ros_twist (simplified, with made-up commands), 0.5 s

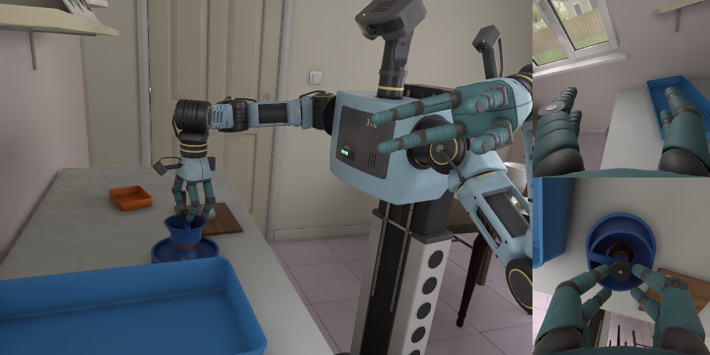R 519 -78 128, 0 0 -100, 20 -98 0, 26, tips 18 -21 131, 19 21 131, -19 21 131, -19 -22 131. L 413 439 423, 97 0 -22, -6 -96 -26, 112, tips 19 66 131, 19 -66 131, -19 -66 131, -19 66 131. Base. Camera 757 735 495, -44 -84 -31, -89 44 7

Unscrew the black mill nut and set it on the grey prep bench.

right_twist: {linear: {x: 0.005, y: -0.020, z: 0.000}, angular: {x: 0.00, y: 0.00, z: 1.09}}
right_gripper: {position: 0.000}
right_thumb: {thumb_x: 0.000, thumb_y: 0.024, thumb_z: -0.013}
right_index: {index_x: 0.000, index_y: -0.043, index_z: -0.021}
right_middle: {middle_x: 0.000, middle_y: -0.042, middle_z: -0.022}
right_ring: {ring_x: 0.000, ring_y: 0.048, ring_z: -0.020}
left_twist: {linear: {x: 0.000, y: 0.000, z: 0.000}, angular: {x: 0.00, y: 0.00, z: 0.00}}
left_gripper: {position: 0.112}
left_thumb: {thumb_x: 0.000, thumb_y: 0.000, thumb_z: 0.000}
left_index: {index_x: 0.000, index_y: 0.000, index_z: 0.000}
left_middle: {middle_x: 0.000, middle_y: 0.000, middle_z: 0.000}
left_ring: {ring_x: 0.000, ring_y: 0.000, ring_z: 0.000}
cmd_vel: {linear: {x: 0.000, y: 0.000}, angular: {z: 0.000}}
